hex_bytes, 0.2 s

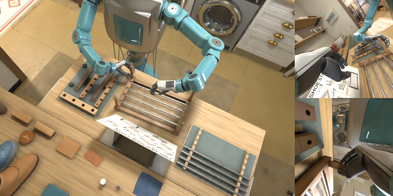R -42 1182 735, 75 61 -27, 35 -1 94, 12, tips 15 34 124, 21 61 125, 4 61 125. L 104 988 503, -30 95 2, 95 30 -5, 19, tips 15 -30 124, 21 -64 125, 4 -64 125. Base. Camera 1271, 5 90 43, 100 -5 0

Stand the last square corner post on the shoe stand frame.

86E7FF8547F8808809FFF7F97B281C80582480B7FE81880C800800800800800800CBF800800800800800800800800800800800800
